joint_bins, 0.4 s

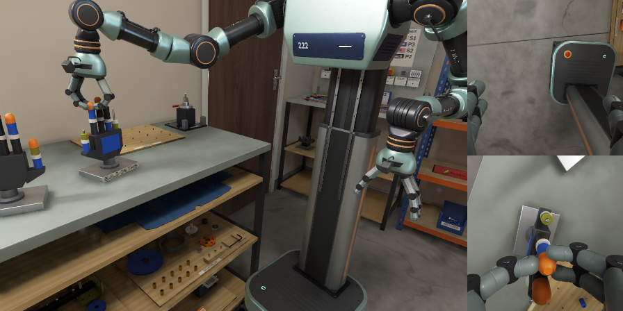R joints 59 10 50 2 -105 43, 676 -351 1052, 6 -7 -100, 63 -77 9, 8, tips 0 -14 129, 12 9 131, -12 13 131. L joints -53 15 141 9 -88 102, 151 262 862, 0 0 -100, 0 -100 0, 126, tips 0 75 145, 12 -74 147, -12 -74 147. Torso joints 801. Base. Camera 897 479 1226, -63 -69 -36, -75 66 4

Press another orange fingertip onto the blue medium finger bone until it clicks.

127 128 128 128 129 128 10 128 120 133 128 134 132 128 136 132 128 128 128 128 128 128 255 128 128 128 128 128 128 128 128 128 128 128 128 128
